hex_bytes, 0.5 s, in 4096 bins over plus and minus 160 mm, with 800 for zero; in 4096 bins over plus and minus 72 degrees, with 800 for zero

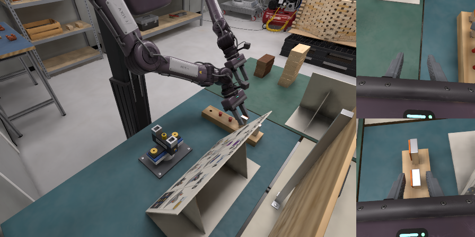R 276 575 603, 47 75 -46, -69 -1 -72, 40. L 319 519 829, 46 77 -45, -69 -1 -72, 46. Base. Camera 1455, -1 68 73, 100 2 0

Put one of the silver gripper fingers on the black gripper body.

800800800800800800FFF800800800800800800955800800800
